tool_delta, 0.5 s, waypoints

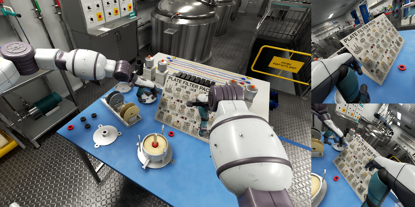R 213 523 469, 1 100 0, 14 0 99, 119, tips 21 -28 143, 30 144 145, 6 144 146. L -27 639 714, 10 99 -10, -86 4 -50, 20, tips 25 -29 133, 25 -86 136, 8 -54 93. Base. Camera 773, 2 68 73, 100 -2 0

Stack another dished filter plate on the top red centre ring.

R500500500500500500500t499500500i500501500 L347443538494485540501t500500500i500500500m500500500 B500500500
